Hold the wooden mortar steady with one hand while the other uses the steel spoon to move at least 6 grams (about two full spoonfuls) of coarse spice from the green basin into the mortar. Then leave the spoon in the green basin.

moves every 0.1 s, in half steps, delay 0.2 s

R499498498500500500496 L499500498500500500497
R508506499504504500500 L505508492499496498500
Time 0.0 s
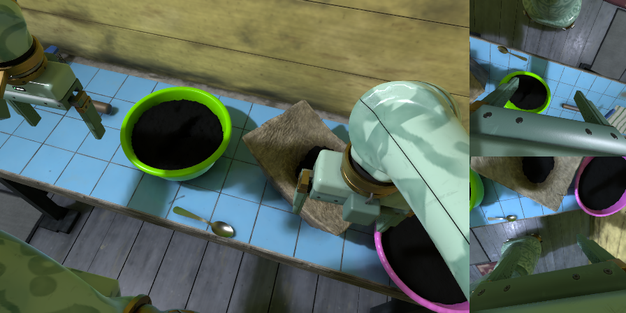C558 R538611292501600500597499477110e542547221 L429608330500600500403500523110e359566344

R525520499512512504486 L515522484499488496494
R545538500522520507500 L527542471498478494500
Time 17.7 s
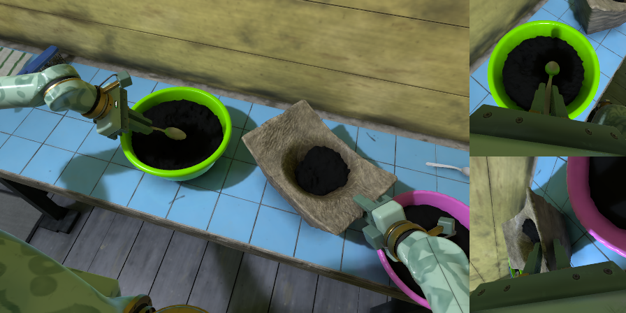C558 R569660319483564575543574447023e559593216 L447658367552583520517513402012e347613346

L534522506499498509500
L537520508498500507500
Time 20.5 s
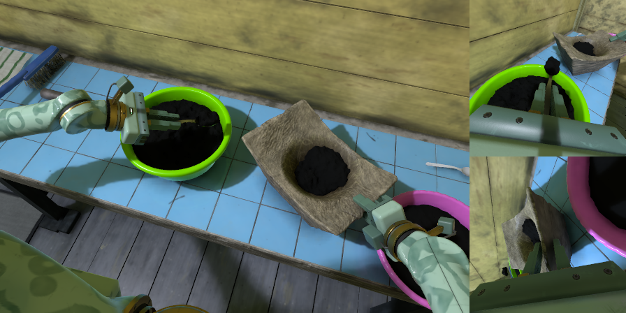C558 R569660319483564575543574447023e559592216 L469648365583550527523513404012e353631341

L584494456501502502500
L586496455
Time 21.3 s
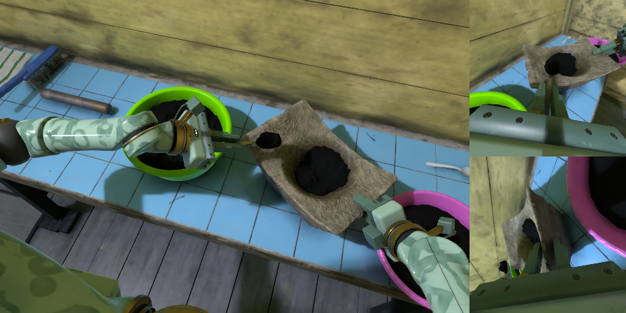C558 R569660319483564575543574447023e559592216 L504647347582552525522512403012e386632340

L564514465473496497500e560496473
L558518468467496497500e552486480
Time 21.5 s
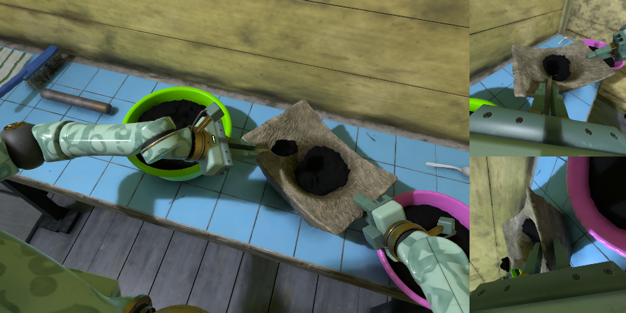C558 R569660319483564575543574447023e559592216 L514648342581554522523505403012e399631335

L552518472464496496500e545482483
L539514479463494497500e534486487
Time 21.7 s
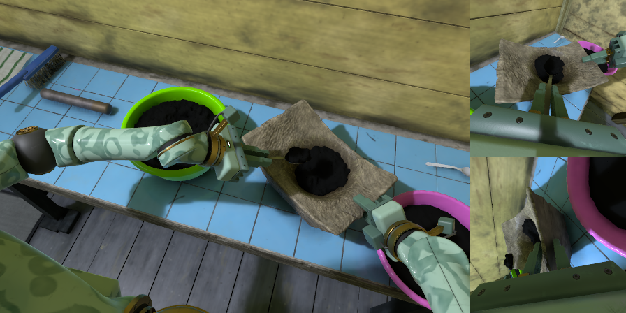C558 R569660319483564575543574447023e559592216 L519649339581555518524496403012e402631334

L525508486463492497500e521486492
L511504496463492497500e509494497
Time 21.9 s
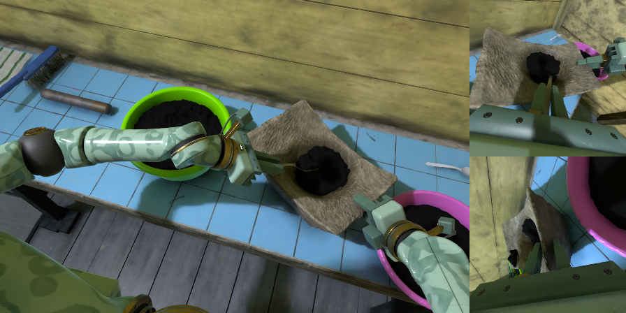C558 R569660319483564575543574447023e559593216 L526652335582557510526479406012e409628331

L502500499465492498500
L498500501465490498500
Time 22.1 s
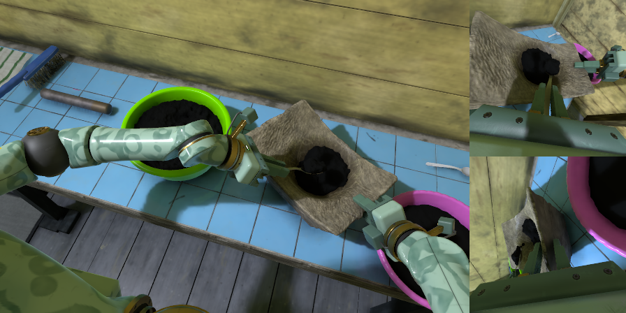C558 R569660319483564575543574447023e559592216 L527652335582557505529466411012e410627331

L500500500463490499500
L499500498463490499500
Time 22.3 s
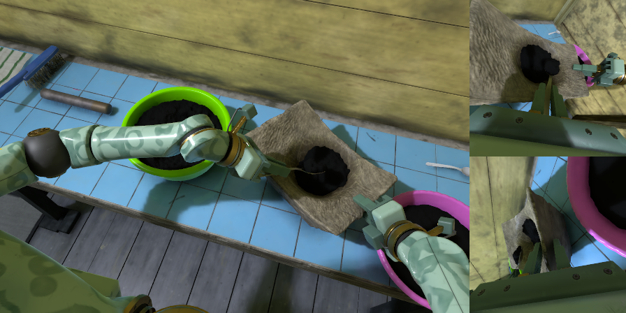C558 R569660319483564575543574447023e559593216 L527652335582558500532454417012e411628330

L499500498465490498500
L499500498465492498500
